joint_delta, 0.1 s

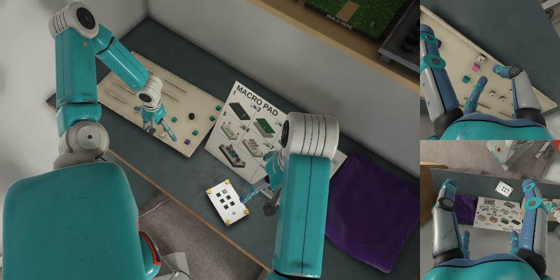R joints 122 17 -60 52 109 -115 -21, 418 35 559, 0 0 -100, -1 100 0, 126, tips 0 -73 123, 72 0 123, 0 72 123, -72 0 123. L joints 64 107 -116 121 -104 37 -115, 221 524 88, 0 0 -100, -82 -57 0, 18, tips 0 16 124, 96 0 108, 0 -16 123, -95 0 110. Torso joints 475. Base. Camera 193 -184 1245, 15 46 -88, 97 -25 4

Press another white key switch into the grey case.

L467543489429611461359501t500500500i500500500m500500500r498500499
